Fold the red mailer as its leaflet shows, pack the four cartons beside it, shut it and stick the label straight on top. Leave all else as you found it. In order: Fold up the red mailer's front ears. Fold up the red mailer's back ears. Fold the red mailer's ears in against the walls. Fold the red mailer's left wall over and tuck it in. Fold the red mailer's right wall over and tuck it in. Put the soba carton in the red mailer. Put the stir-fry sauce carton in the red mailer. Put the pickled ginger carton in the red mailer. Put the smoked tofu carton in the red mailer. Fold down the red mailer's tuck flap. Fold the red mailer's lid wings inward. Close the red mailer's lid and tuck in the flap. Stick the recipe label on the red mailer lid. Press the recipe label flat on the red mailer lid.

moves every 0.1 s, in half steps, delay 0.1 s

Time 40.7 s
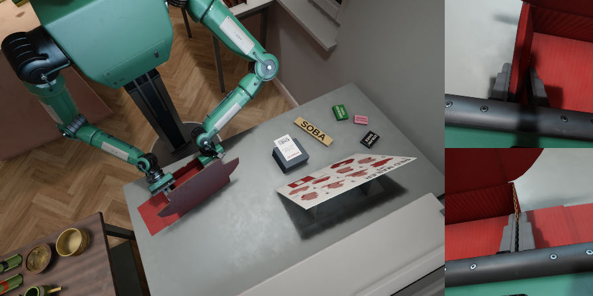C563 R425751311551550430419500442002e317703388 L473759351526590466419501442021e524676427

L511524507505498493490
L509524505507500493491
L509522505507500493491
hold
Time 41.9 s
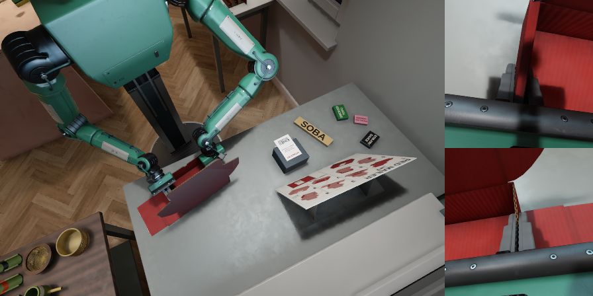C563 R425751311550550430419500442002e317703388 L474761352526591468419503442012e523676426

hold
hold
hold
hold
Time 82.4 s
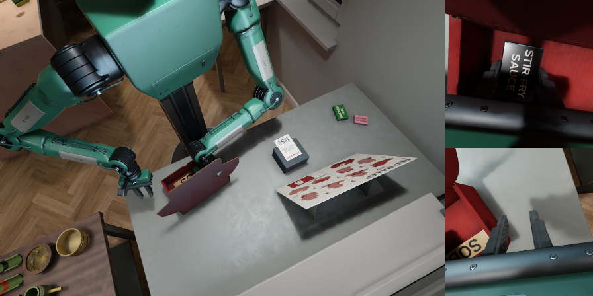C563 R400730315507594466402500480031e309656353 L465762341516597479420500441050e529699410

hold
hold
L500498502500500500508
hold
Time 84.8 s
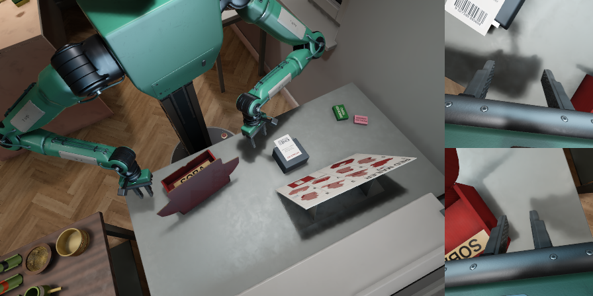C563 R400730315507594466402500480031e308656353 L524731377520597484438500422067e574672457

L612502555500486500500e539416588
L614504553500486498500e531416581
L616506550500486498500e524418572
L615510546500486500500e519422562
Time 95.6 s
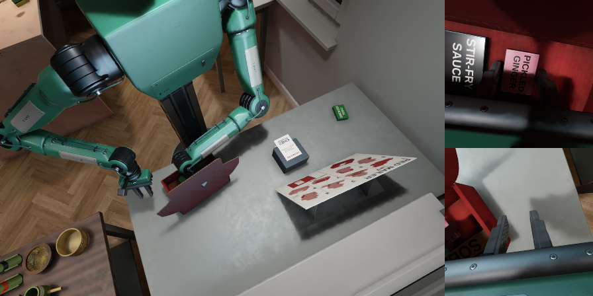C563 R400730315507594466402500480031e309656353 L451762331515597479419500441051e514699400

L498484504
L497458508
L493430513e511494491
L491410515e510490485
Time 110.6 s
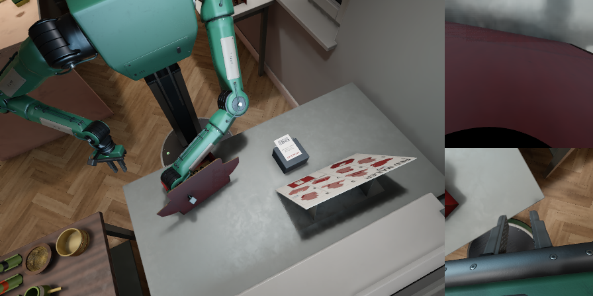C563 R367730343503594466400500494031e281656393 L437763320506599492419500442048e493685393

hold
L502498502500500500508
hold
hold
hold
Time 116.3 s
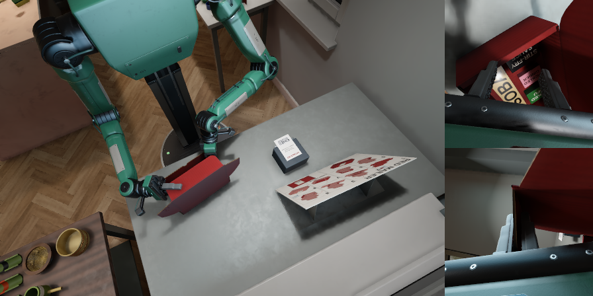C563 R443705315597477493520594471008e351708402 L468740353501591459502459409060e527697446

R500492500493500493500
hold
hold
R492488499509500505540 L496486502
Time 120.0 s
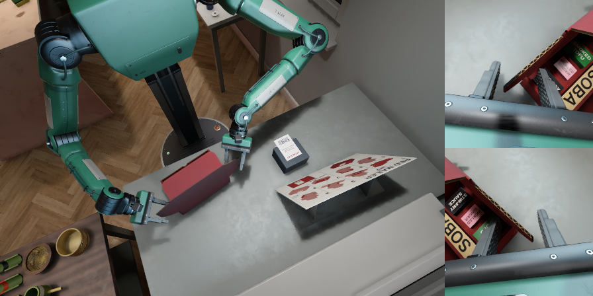C563 R427723297569572487481501402052e323694371 L490723341489571431401499515052e563662438

R491500515500560500500e538542591 L490498515502440498500
R494500517500560500500e559546600 L487500513502440498500
R496500523500560500500e582546608 L481500514500440500500
R499498530500562500494 L473498515498438500495
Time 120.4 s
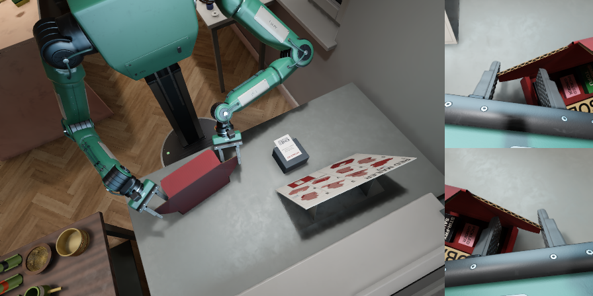C563 R424723300555572458439500421053e334703393 L489723344521572434404501470053e550677434

R502498536500554500500 L467498515498446500500
R504498540500544500480 L461498512500456500478
R506500540500534500500 L459500508500464500500
R514502541500528500481 L456502499500472500480
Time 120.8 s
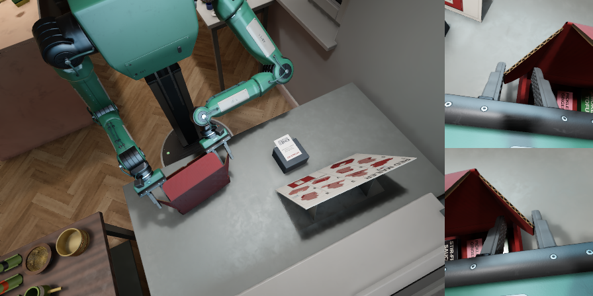C563 R424723307535571439414500450028e353707414 L482722347545572446423500436028e532689428

R524500536500522500500 L457500488500480500500e442520464
R527500527500516500500 L466500483500484500500e452512463
R520500518500508500497 L481500488
hold
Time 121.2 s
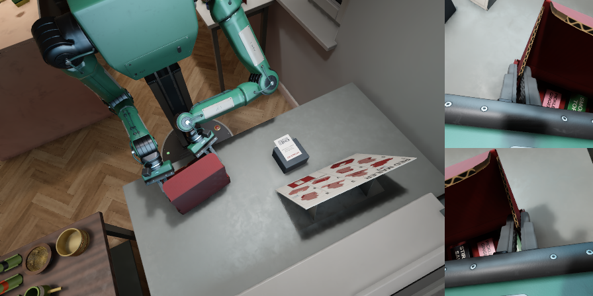C563 R428723314526571435407500463003e364706424 L474722345552572453433500426006e522693421

R503500506502500500505 L498500500500500500500
hold
hold
R500498500500500500500 L500498502
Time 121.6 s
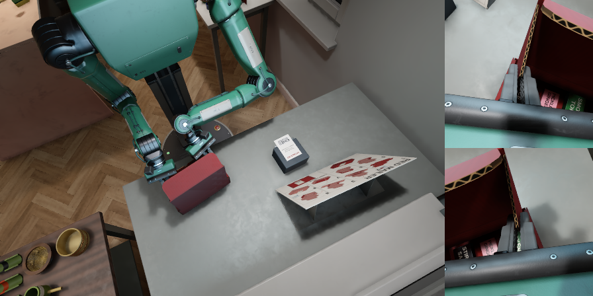C563 R428723314525571435407500464006e364706424 L474723345552572454433500425006e522693421

R498498500500500500540 L500498502500500500540
R482494498500498500540 L510494515500504500540
R461488494500496500533 L523488530500508500540
R445476492508500497500 L532474541499504508531
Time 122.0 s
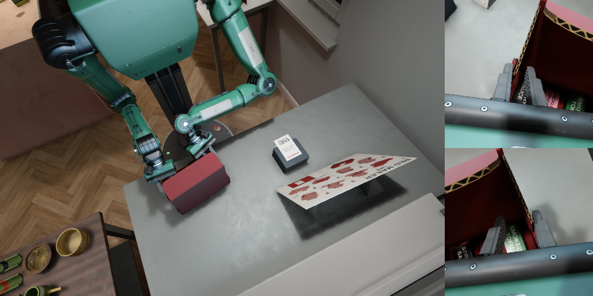C563 R426722313526571435407500463046e361706423 L475722347551572453432500427040e525692424

R438462488517506492500 L537460546498498520500e551486549
R448446487529518485500 L532444541495486533500e541490548
R461432488540528480500 L527432531495472545500e520500542
R482442482546534475500 L527446509495466551500e506506538
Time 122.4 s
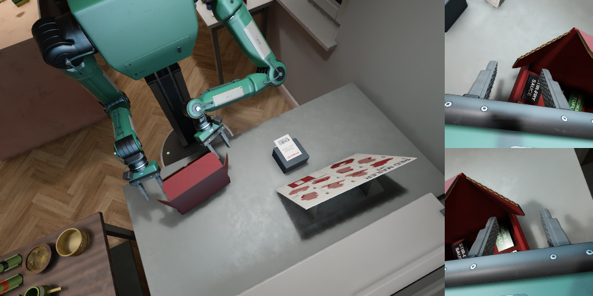C563 R414713311527579445405513472060e363708414 L482712356540579453438486423060e534691435

R501464468549536473500 L533468487496464555500e502508538
R516484458552536475500 L535486468496462557500e496510535
R527496453552536475530 L534498458496464557530e491512529
R538510458544530479500e574484422 L523512451497470545500e486512516
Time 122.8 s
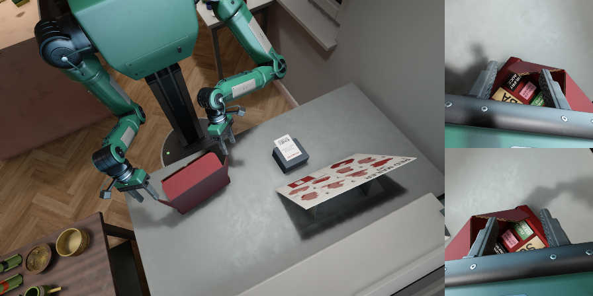C563 R415706303532589469407536508064e386708393 L490706351515590459473464411060e533693442

R545522469531522485500e529490447 L511524449497478530500
R540524480519516490500e513494469 L501524454496486523500
R531520487513510493500e518494482 L498520464497490514500
R519510494508506495500 L498512480499494508500
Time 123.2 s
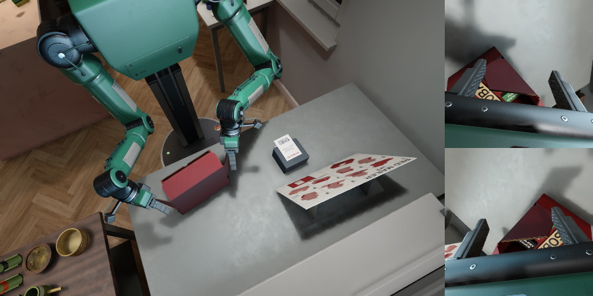C563 R424711296538591483415542531090e392706385 L493711341500591458496458409090e529695441

hold
hold
R498498502
hold
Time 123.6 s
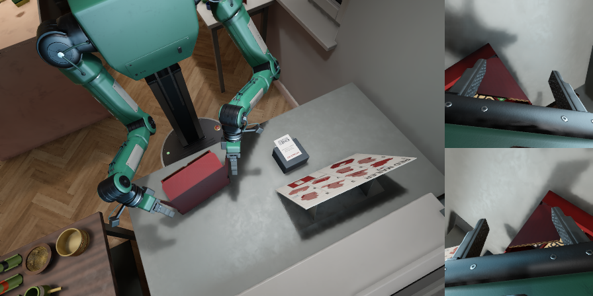C563 R426712295539591485416542534090e393706385 L492712339499591458498458409090e528695441

hold
L498498500
hold
L498498500
hold
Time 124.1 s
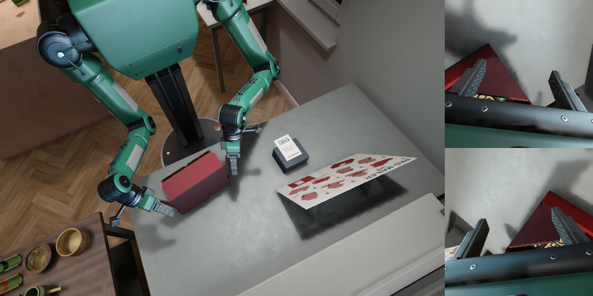C563 R426712295539591485416542534090e393706385 L492712339499591458498458409090e528695441

hold
R514496519e489504507 L475496495
R528494537e480508518 L453494491
R521498550e481508532 L442496500
R508504555500500500474e476508541 L445502514500500500474
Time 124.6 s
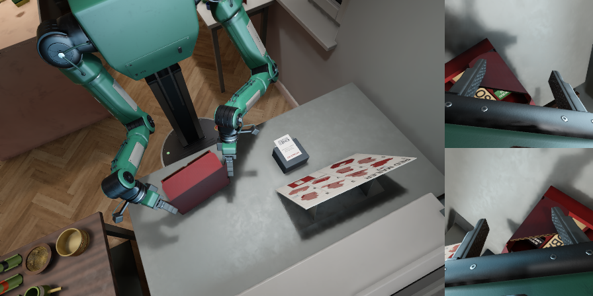C563 R430712300539591485416542533090e390707389 L486711337499591458498458409090e524697437

R504510558e477508549 L444508522
R500514556 L446512522498500500500
R495518547 L458518522
R488524535 L473524527
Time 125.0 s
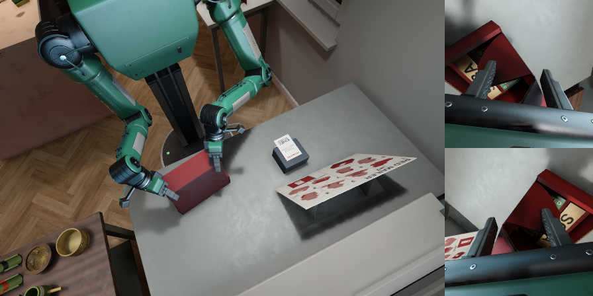C563 R430714312539591484416542533064e385709400 L474714341499591458498458409064e518700439

R481532534 L477532533
R476542537 L476542537
R475548533 L479548534e496506539
R479548526 L485548532
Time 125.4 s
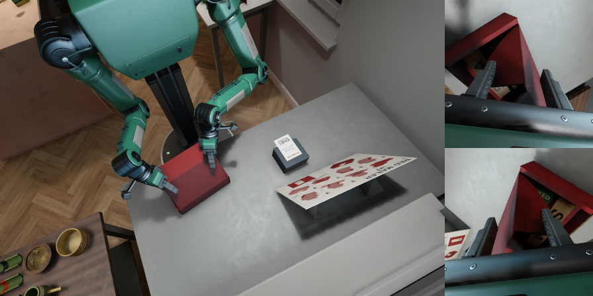C563 R426722320539591484415542533064e380708411 L469722348499591458498458409064e516702447

R482540518 L491540525
R485532512 L496530519
R490518505 L499516510
R496504502 L498504504
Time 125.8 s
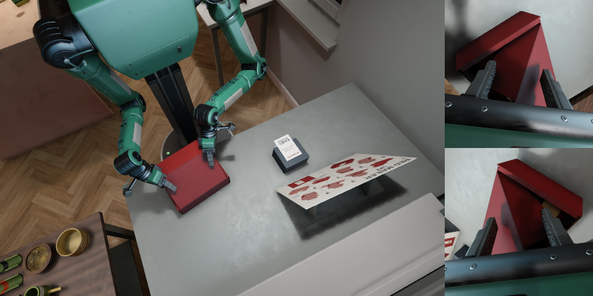C563 R422730323539591485416542533064e376708416 L468730353499591458498458410064e516703453

hold
hold
R489480495500500500508 L508510501498504500506
R479458488 L516520498494508501518
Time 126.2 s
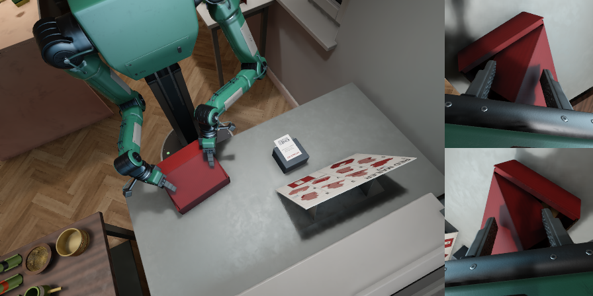C563 R422730323539591485415542533064e376708416 L468730353499590457498457410064e517702453

R473436491 L509528493490512501500
R472420501 L499528486490516501503
R480412520 L488524483492512501500e510496495
R494416539e492502485 L484518486496508500500
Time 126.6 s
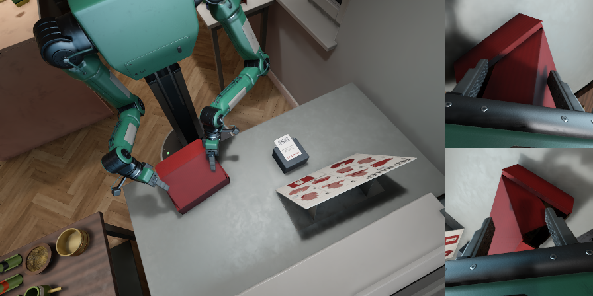C563 R416715322539591484415542533072e376709409 L470736351494587451490451414085e520701456

R525450562e481500512 L485522490
R550484575e493494547 L489532491
R558506574e505490568 L491538495
R551520563 L495538494
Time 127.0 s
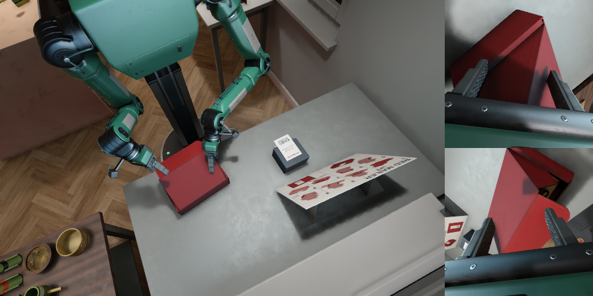C563 R423706336539591484415542533072e374707418 L468738350492585449488448415085e520701456

R532540541 L495538494
R514554517
R506558501 L495536494
R505556491500500498500
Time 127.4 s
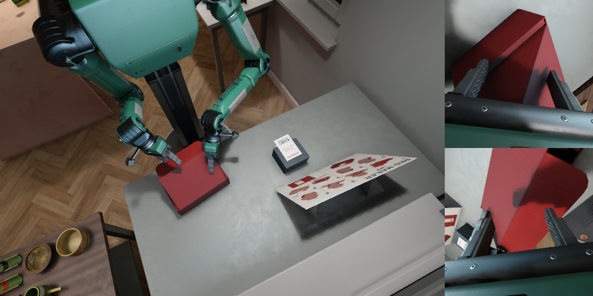C563 R430716344539591484415542533072e372705428 L468738350492587451488450414084e520701455

R508548481
R512542477
R513534474
R510528479
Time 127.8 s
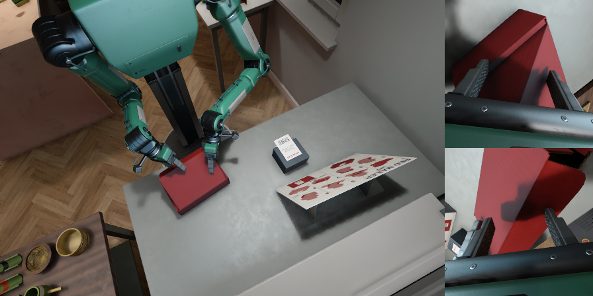C563 R432726341539591484416542533072e372705427 L468739350492588452487452413084e520701454

R507518485
hold
hold
hold
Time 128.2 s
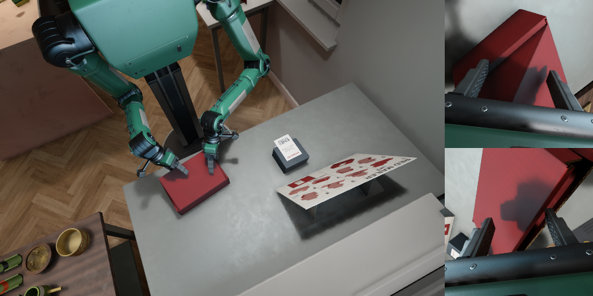C563 R433728340539591485416542534072e372705426 L468739350492588453487452413084e520701454

R500510496
R498520498500500502500
R498530500
R498536500500500502500
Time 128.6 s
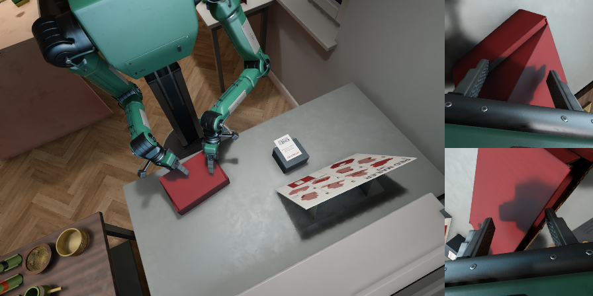C563 R432732340537592485415540534072e371705427 L468739350492588453487452413084e520701454

R498536500503500508500
R498530500505498514500 L498528496
R496524500508498521500 L500506496
R490518501511500529500 L504478500
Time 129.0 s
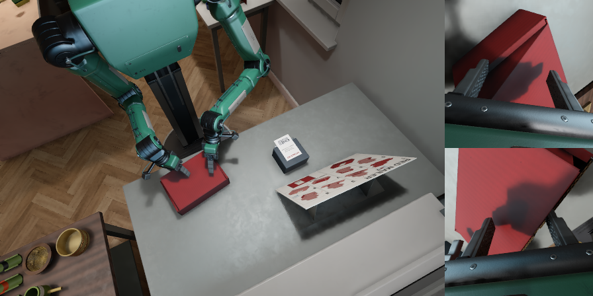C563 R432739342527596490411529536072e373706426 L468738350492588453487452413085e520701454

R480514502509500527500 L513456511
R471518507508500523527 L525444526e532484521
R469524507506500521500 L530444537496500498500
R480528504506498517500 L532450537
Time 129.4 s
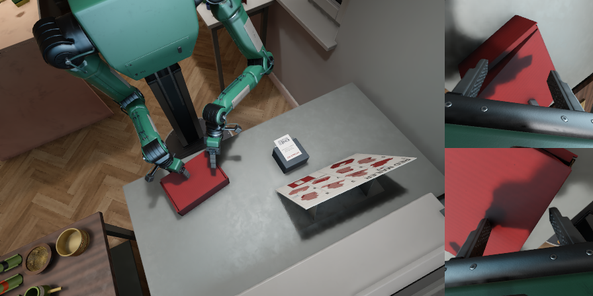C563 R427742343512599496408512537100e374707422 L473728355493587451487450414085e525699458

R490526501503498514500 L521470524
R492524499503500510500
hold
R494506499
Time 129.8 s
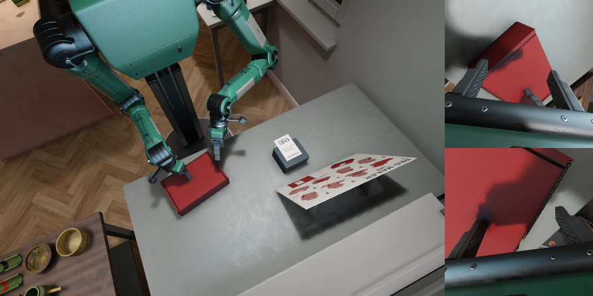C563 R427746343506600498407507536100e374707420 L476724358493586450487450415085e528697461

hold
R492506501500502504500
hold
hold
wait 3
